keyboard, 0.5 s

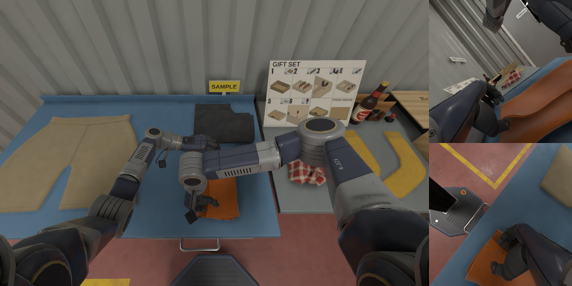R -17 631 209, 61 79 0, -79 61 2, 40, tips 15 19 124, 21 74 125, 4 75 125, -12 74 122, -28 77 109. L -9 632 413, 62 79 0, -79 62 1, 37, tips 15 -21 124, 21 -72 125, 4 -73 125, -12 -73 122, -27 -75 110. Base. Head 0 53. Camera 1507, 0 80 60, 100 0 0

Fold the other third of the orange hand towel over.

R> a18 r13 j1 L> a14 r10 s1 j1 x1
